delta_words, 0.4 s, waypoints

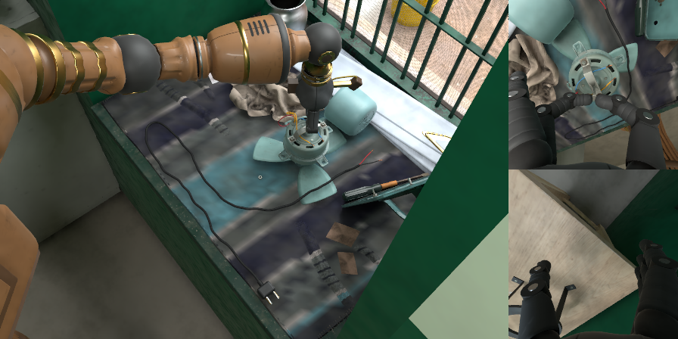R 114 818 -181, 0 100 0, 11 0 99, 126, tips 0 -75 145, 23 74 147, 0 74 147, -23 74 147. L 118 924 680, 0 100 0, 1 0 -100, 3, tips 0 12 129, 23 -95 136, 0 -8 129, -23 -94 135. Camera 1093, 0 86 51, 100 0 0

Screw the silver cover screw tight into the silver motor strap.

R right 0 L down 1 cw 13 close 3t500498499i500500500m500503499r500500500
